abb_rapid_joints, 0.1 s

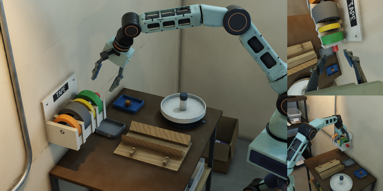R joints -18 35 24 65 -27 59 -61, 638 338 285, 42 11 -90, 87 24 43, 69. Torso joints 303. Base. Camera -394 1351 1176, 53 -64 -56, -77 -63 -1
MoveAbsJ [-18.0,35.4,24.4,65.4,-26.5,59.2,-60.8], vmax, fine, tool0;
g_MoveTo 69.0;
Set_torso [303.4];
Set_base [0.0,0.0,0.0];

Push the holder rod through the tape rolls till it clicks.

MoveAbsJ [-16.6,31.6,25.3,66.2,-24.9,62.4,-62.3], vmax, fine, tool0;
g_MoveTo 77.9;
Set_base [0.0,0.1,0.0];
